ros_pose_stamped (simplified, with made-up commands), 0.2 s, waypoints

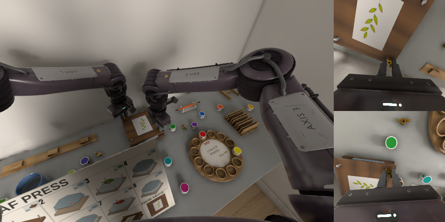R 509 10 73, 0 0 -100, -80 -60 0, 13. L 582 199 74, 10 9 -99, -70 71 0, 13. Base. Camera 137 -4 601, 67 -4 -74, -6 -100 0
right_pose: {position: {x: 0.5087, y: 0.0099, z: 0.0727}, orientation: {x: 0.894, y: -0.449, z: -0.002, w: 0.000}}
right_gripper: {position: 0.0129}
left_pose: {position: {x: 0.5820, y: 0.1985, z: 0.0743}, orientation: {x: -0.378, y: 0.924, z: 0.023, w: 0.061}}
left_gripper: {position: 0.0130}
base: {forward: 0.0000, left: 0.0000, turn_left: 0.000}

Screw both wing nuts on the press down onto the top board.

right_pose: {position: {x: 0.5089, y: 0.0087, z: 0.0729}, orientation: {x: 0.750, y: -0.661, z: -0.002, w: 0.001}}
right_gripper: {position: 0.0000}
left_pose: {position: {x: 0.5815, y: 0.1998, z: 0.0742}, orientation: {x: -0.134, y: 0.988, z: 0.013, w: 0.081}}
left_gripper: {position: 0.0000}
